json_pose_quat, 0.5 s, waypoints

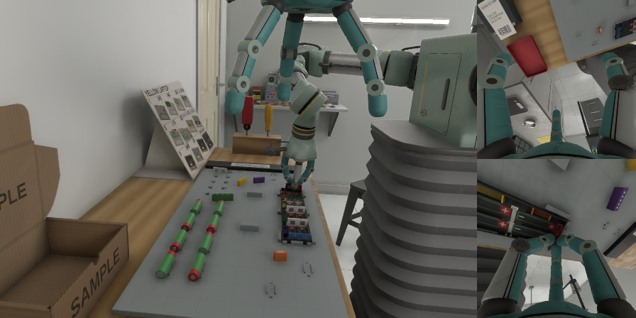R 380 -137 41, 6 -25 -97, -5 -97 25, 2, tips 0 -11 146, 7 4 145, -7 4 145. L 424 425 334, 0 0 -100, 17 -99 0, 142, tips 0 82 147, 71 -41 147, -71 -41 147. Base. Camera 450 828 376, 9 -96 -27, -99 -10 3
{"right": {"position": [0.380, -0.137, 0.041], "rotation": [0.125, 0.991, -0.022, 0.032], "gripper": 0.002, "thumb": [0.000, -0.011, 0.146], "index": [0.007, 0.004, 0.145], "middle": [-0.007, 0.004, 0.145]}, "left": {"position": [0.424, 0.425, 0.334], "rotation": [0.001, -0.996, -0.084, 0.001], "gripper": 0.142, "thumb": [0.000, 0.082, 0.147], "index": [0.071, -0.041, 0.147], "middle": [-0.071, -0.041, 0.147]}, "base": [0.000, 0.000, 0.000]}

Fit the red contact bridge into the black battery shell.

{"right": {"position": [0.382, -0.133, 0.037], "rotation": [0.064, 0.998, 0.000, -0.003], "gripper": 0.000, "thumb": [0.000, -0.003, 0.142], "index": [0.000, 0.000, 0.140], "middle": [0.000, 0.000, 0.141]}}
